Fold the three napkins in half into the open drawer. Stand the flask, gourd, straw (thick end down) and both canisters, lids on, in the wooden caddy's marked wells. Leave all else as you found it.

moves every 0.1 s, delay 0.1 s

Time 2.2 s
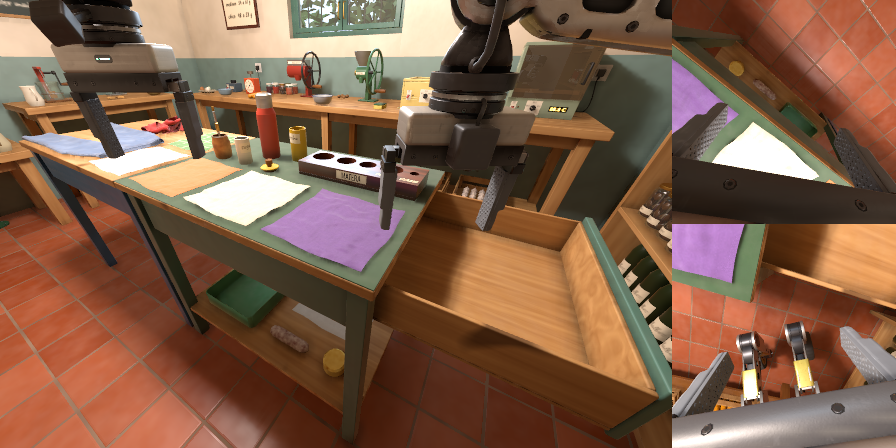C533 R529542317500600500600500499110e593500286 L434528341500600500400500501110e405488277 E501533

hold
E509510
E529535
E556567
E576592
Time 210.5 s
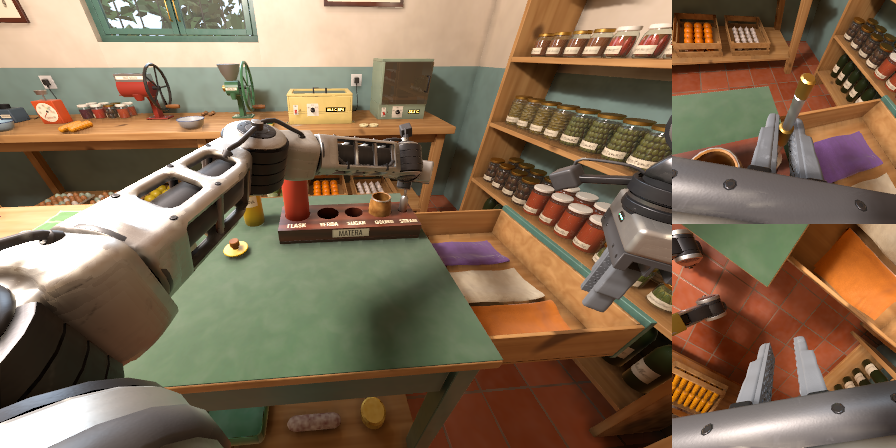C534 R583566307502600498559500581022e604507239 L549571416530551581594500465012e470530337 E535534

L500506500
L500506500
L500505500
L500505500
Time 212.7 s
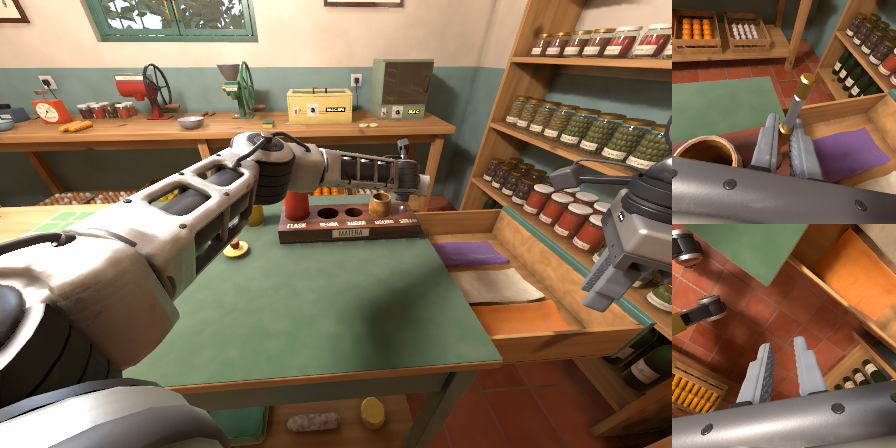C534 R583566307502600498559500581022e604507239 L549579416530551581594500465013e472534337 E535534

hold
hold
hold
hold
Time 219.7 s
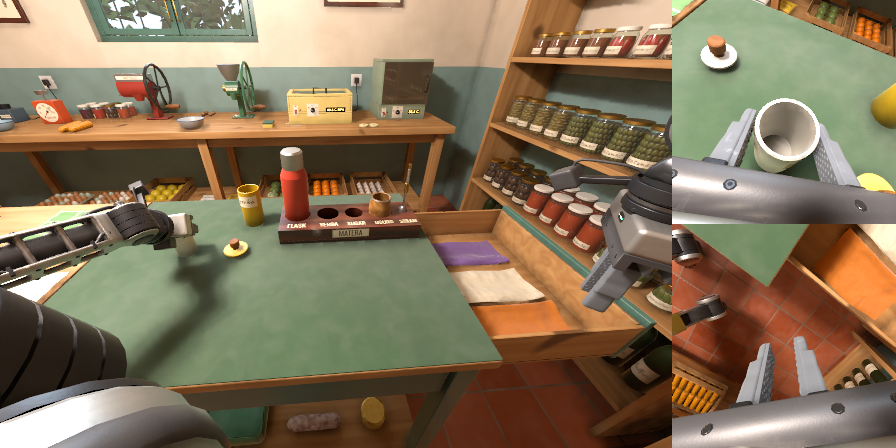C534 R583566307502600498559500581022e604507239 L399594382478562576596500528056e382546276 E535534

hold
L500500500500500500495
hold
L500500500500500500495
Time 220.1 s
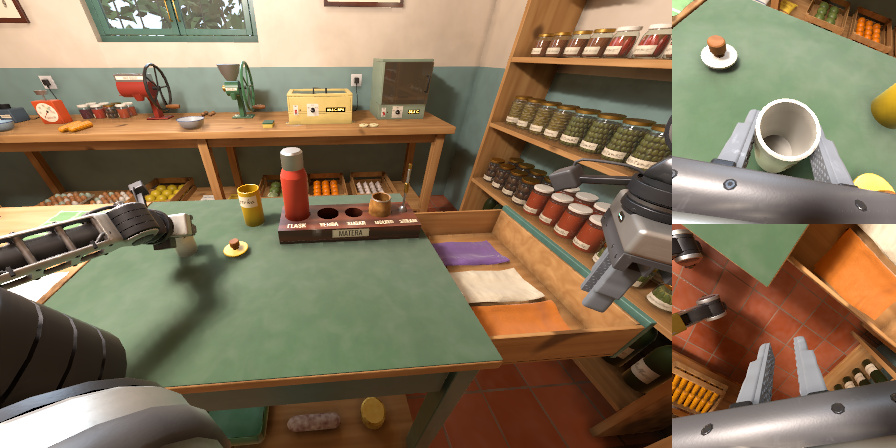C534 R583566307502600498559500581022e604507239 L399594382478562576596500528048e382546276 E535534

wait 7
L501495499
L502489499
L503482498
L506479496e499500495
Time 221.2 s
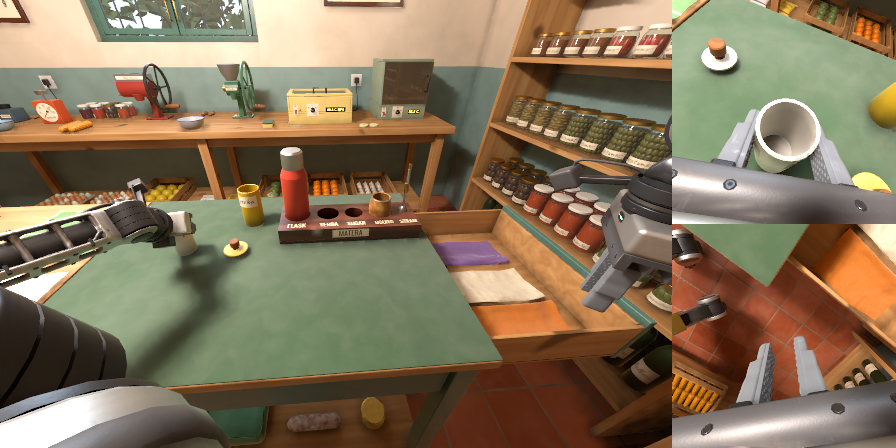C534 R583566307502600498559500581022e604507239 L399592382478562576596500528048e382545275 E535534

L514477493500501500500e500501497
L522476491500503500500e499500496
L529481488500505500500e500498499
L533486487500506500500e500499500
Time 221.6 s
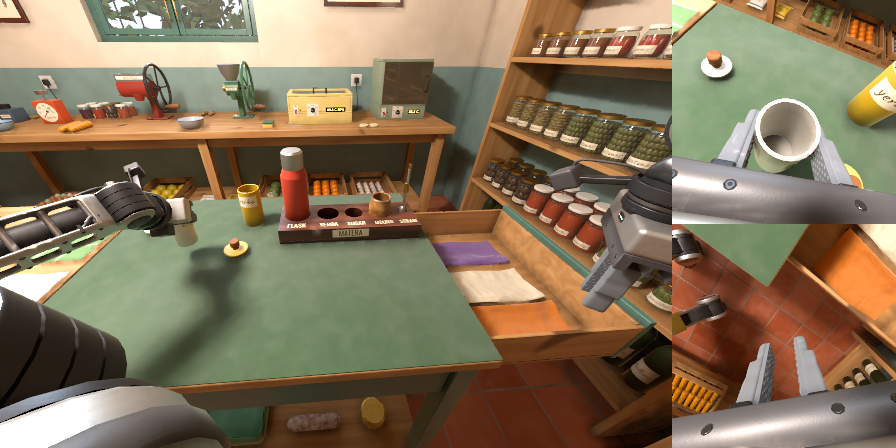C534 R583566307502600498559500581022e604507239 L405582379479562576597500526048e382545274 E535534

L534489487500506500500e501500503
L535489488500505500500
L536491491500505500500
L537493495500505500500
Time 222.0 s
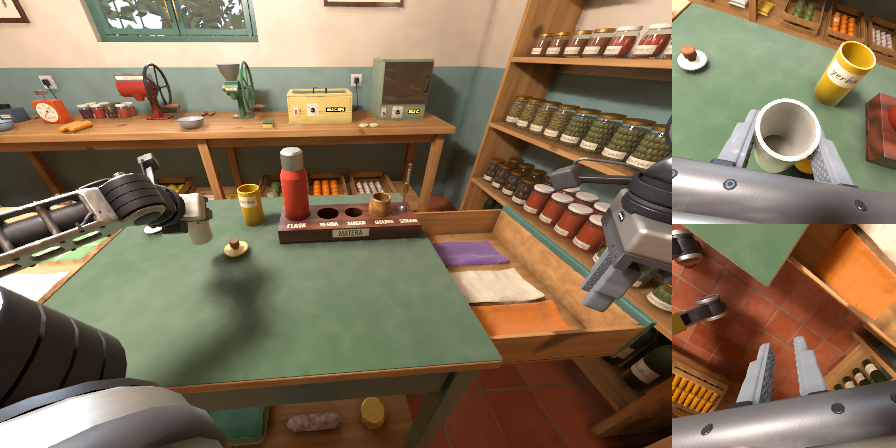C534 R583566307502600498559500581022e604507239 L419577373486562577598500518048e382544275 E535534

L537496500500505500500e505496525
L538498503500505500500e507497529
L538499505500505500500e509494532
L538499506500504500500e511493534
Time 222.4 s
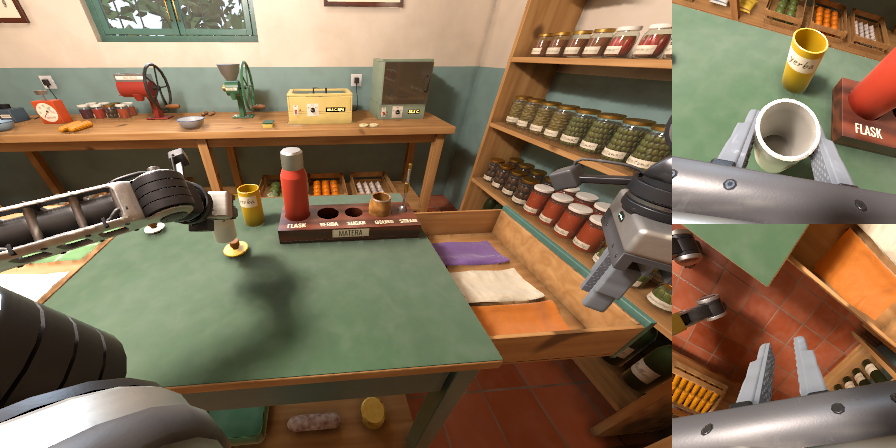C534 R583566307502600498559500581022e604507239 L436575373491562578599500511048e384543285 E535534

L538500506500504500500
L537499506500504500500
L537500506500504500500
L537500506500505499500
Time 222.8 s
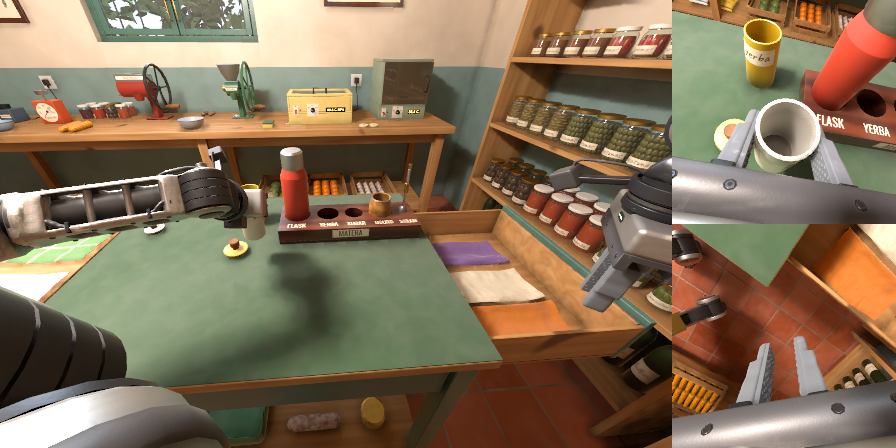C534 R583566307502600498559500581022e604507239 L452574375496562579600501505048e390539300 E535534

L537500507500505500500
L537500509500504500500
L536499513500504500500
L534499516500504500500
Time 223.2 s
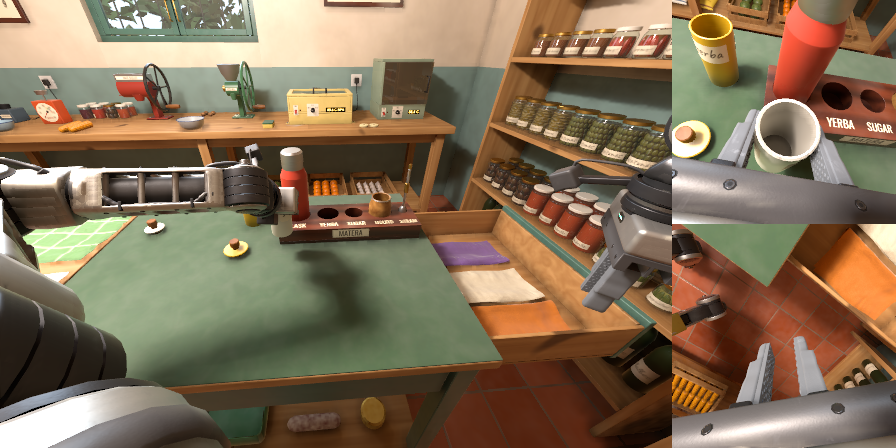C534 R583566307502600498559500581022e604507239 L468575379501562579600501498048e399534314 E535534

L532499518500504500500
L532499520500504499500
L532499521500504499500
L531499521500504500500e529492518
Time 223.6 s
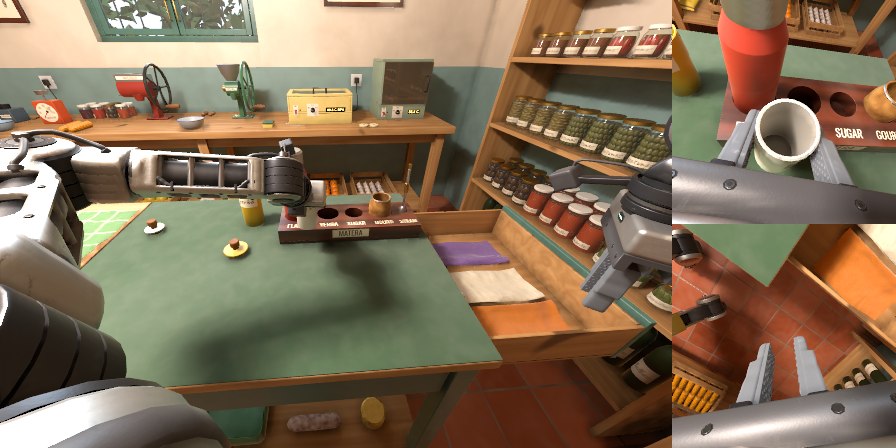C534 R583566307502600498559500581022e604507239 L483574387506562578600500492048e411530324 E535534

L531500521500504500500e529490516
L531499521501504500500e528492514
L530499522501504500500e529497513
L529500523500503500500
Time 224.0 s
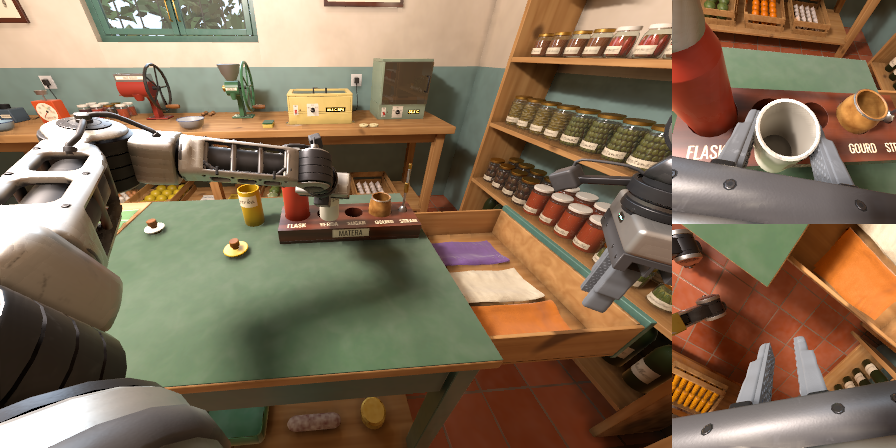C534 R583566307502600498559500581022e604507239 L496574396510562578599500487048e423527331 E535534

L526502525500503500500
L523504526
L518506524500502499500
L514508520
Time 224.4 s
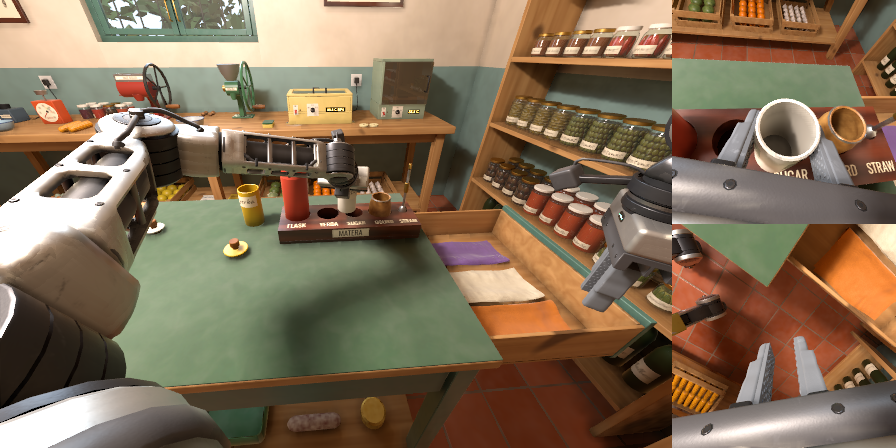C534 R583566307502600498559500581022e604507239 L508575407513562578599501483048e436527336 E535534

L508509513
L504510506
L500506502
hold
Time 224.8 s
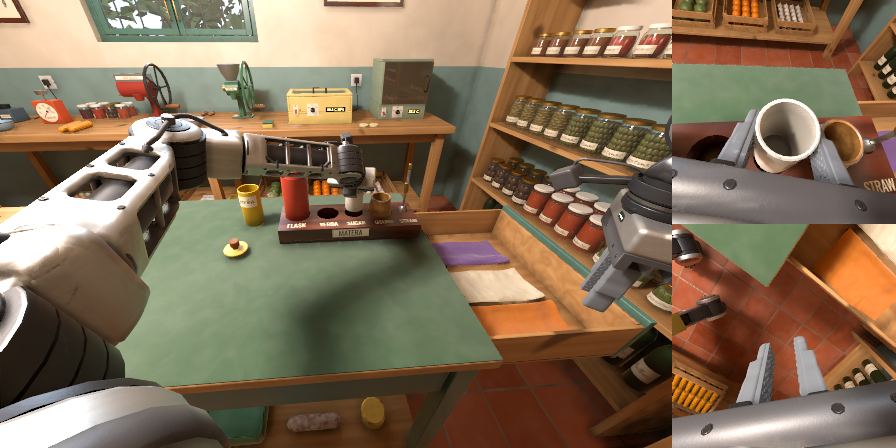C534 R583566307502600498559500581022e604507239 L512579413515562577598500482048e442529338 E535534

L500500500
hold
hold
L500502500500500501500
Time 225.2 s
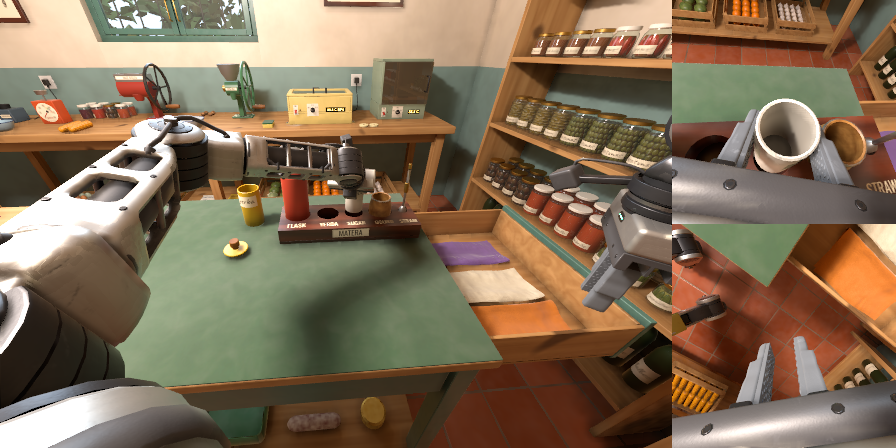C534 R583566307502600498559500581022e604507239 L512579413515562577598500482048e442529338 E535534

L500504500
L500505500
L500505500
L500505499
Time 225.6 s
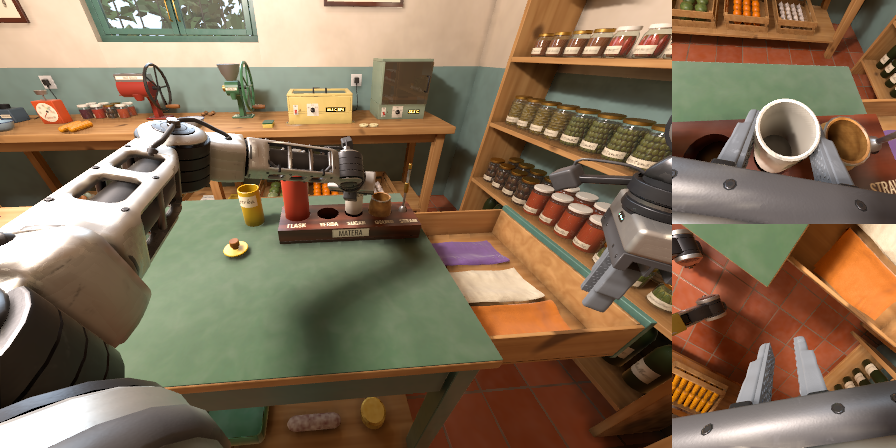C534 R583566307502600498559500581022e604507239 L512581413514562577598501482048e442530338 E535534

L500505500
L500505500
L500506500
L500506500
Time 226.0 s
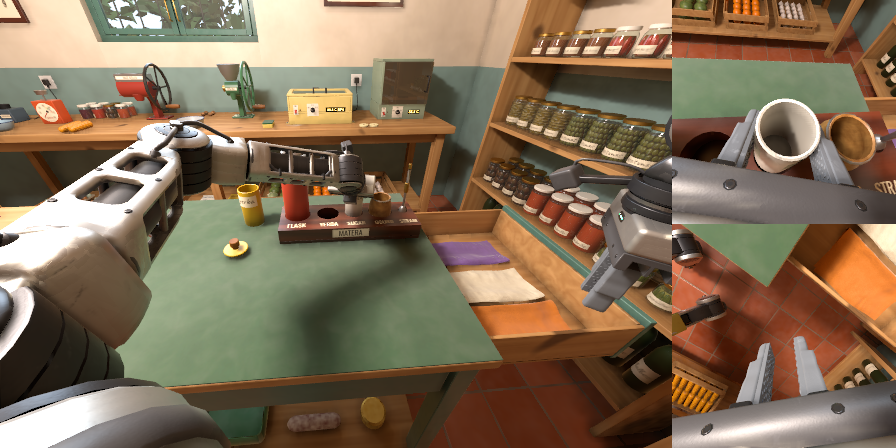C534 R583566307502600498559500581022e604507239 L512583413514562577598501482048e443531338 E535534

L500505500
L500504500
L500505500
L500505500
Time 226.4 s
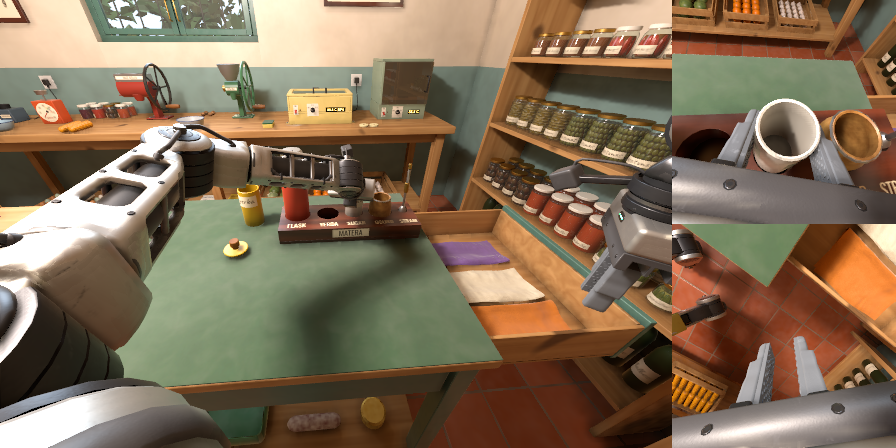C534 R583566307502600498559500581022e604507239 L512586413514562577598501482048e443532338 E535534

L500505500
L500505500
L500505500
L500505500
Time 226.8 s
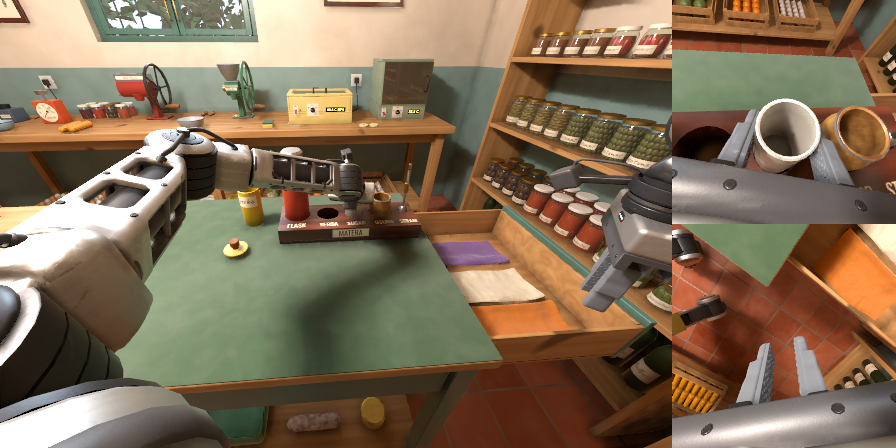C534 R583566307502600498559500581022e604507239 L512588413514562577598501482048e443533338 E535534

L500505499
L500505499
L500505500
L500505500
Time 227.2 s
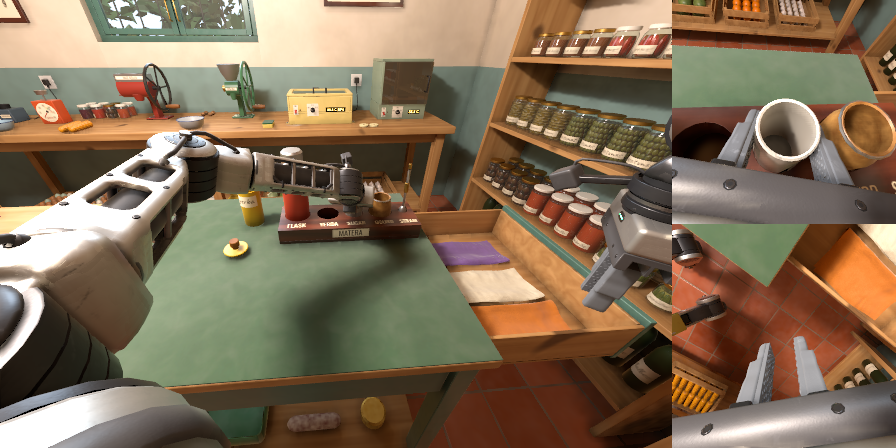C534 R583566307502600498559500581022e604507239 L512590413514562577598501482048e444534338 E535534

L500505500
L500504500
hold
L500501500500500500500
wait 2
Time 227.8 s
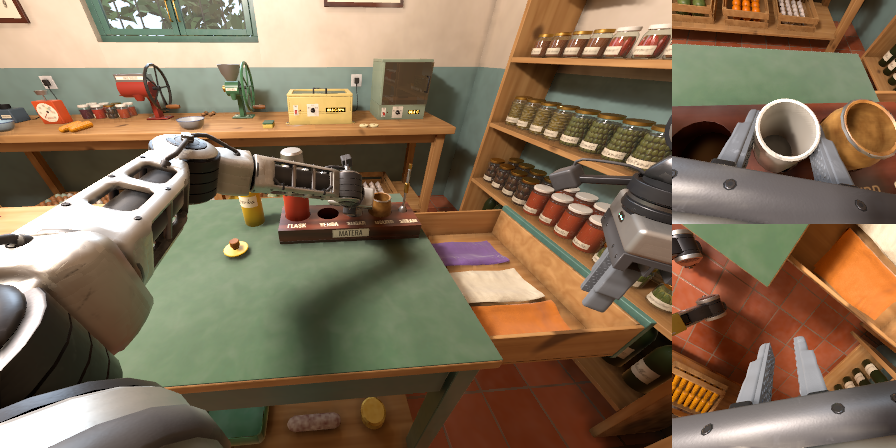C534 R583566307502600499559500581022e604507239 L512591413514561578598500482048e444534338 E535534

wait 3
L500501500500500500510
L500501500500500500509
hold
hold
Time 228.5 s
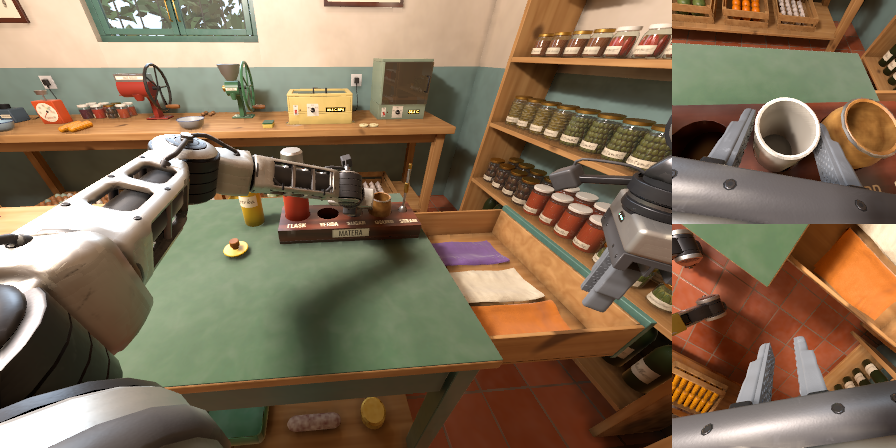C534 R583566307502600498559500581022e604507239 L512591413514562577598500482057e444534338 E535534

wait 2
L500499500
L499496497
L498493492
L497489486
